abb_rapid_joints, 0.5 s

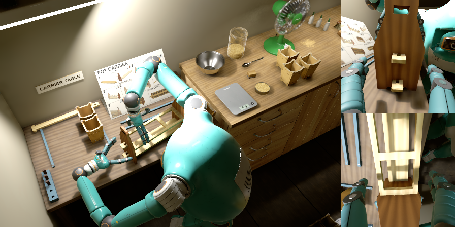R joints 121 63 -65 129 112 -94 -50, 349 -101 157, -2 0 -100, -82 58 1, 126, tips 0 -76 145, 12 74 147, -12 74 147. L joints 66 36 -32 86 136 -84 12, 412 -14 99, -57 -82 -3, -82 57 0, 126, tips 0 75 146, 12 -74 147, -12 -73 147. Torso joints 390. Base. Camera -124 805 1443, 20 -63 -75, -96 -28 -2
T_ROB_R: MoveAbsJ [120.5,63.0,-65.1,128.9,112.1,-94.1,-49.9], vmax, fine, tool0;
T_ROB_R: g_MoveTo 126.1;
T_ROB_R: Set_thumb [0.0,-75.6,145.5];
T_ROB_R: Set_index [11.5,73.9,146.9];
T_ROB_R: Set_middle [-11.5,74.0,146.8];
T_ROB_L: MoveAbsJ [65.6,36.3,-32.0,85.5,136.3,-83.8,11.7], vmax, fine, tool0;
T_ROB_L: g_MoveTo 126.1;
T_ROB_L: Set_thumb [0.0,74.6,146.0];
T_ROB_L: Set_index [11.5,-74.0,147.0];
T_ROB_L: Set_middle [-11.5,-73.3,147.0];
Set_torso [390.3];
Set_base [0.0,0.0,0.0];

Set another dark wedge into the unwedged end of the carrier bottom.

T_ROB_R: MoveAbsJ [120.5,63.1,-65.1,128.9,112.1,-94.1,-49.9], vmax, fine, tool0;
T_ROB_R: Set_thumb [0.0,-75.5,145.5];
T_ROB_R: Set_index [11.5,73.8,146.9];
T_ROB_R: Set_middle [-11.5,73.4,147.0];
T_ROB_L: MoveAbsJ [54.9,43.8,-23.5,93.0,131.9,-68.3,11.4], vmax, fine, tool0;
T_ROB_L: g_MoveTo 93.4;
T_ROB_L: Set_thumb [0.0,57.3,145.5];
T_ROB_L: Set_index [11.5,-51.4,146.5];
T_ROB_L: Set_middle [-11.5,-51.1,146.7];
